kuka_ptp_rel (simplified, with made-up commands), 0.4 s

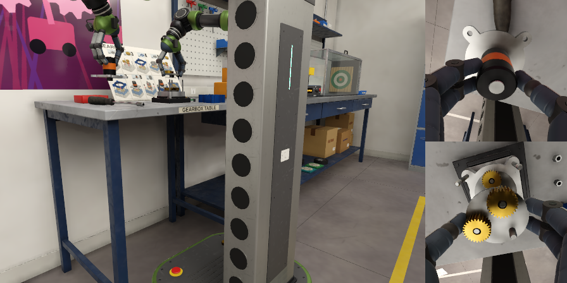R joints -14 -7 104 37 -82 111, 416 -72 976, 0 0 -100, -14 -99 0, 60, tips 0 -38 145, 12 39 147, -12 39 147. L joints 15 -15 115 40 -96 97, 376 225 1002, 0 0 -100, 28 -96 0, 33, tips 0 27 145, 12 -23 145, -12 -24 145. Torso joints 834. Base. Camera -528 671 918, 67 -72 -20, -73 -68 1

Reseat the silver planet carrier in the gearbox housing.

R: PTP_REL {A1 0.34, A2 2.61, A3 -2.65, A4 1.44, A5 -7.51, A6 -9.61}
R: GRIP(45.2)
L: PTP_REL {A1 0.01, A2 -0.05, A3 0.06, A4 0.00, A5 0.00, A6 -0.01}
L: GRIP(18.0)
